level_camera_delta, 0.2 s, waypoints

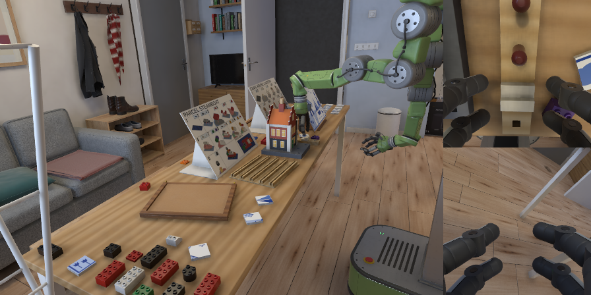R 802 642 1640, -55 42 72, 48 -55 68, 29, tips 18 -23 147, 18 22 147, -18 22 147, -18 -22 147. L 378 454 1443, 7 100 -4, 49 0 87, 52, tips 18 33 147, 18 -34 147, -18 -34 147, -18 34 147. Base. Camera 1278, -2 34 94, 100 7 0

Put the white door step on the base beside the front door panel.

R500500500500500500501t500500500i500500500m500500500r500500500 L502516499500500500501t500500500i500500500m500500500r500500500 B500500500
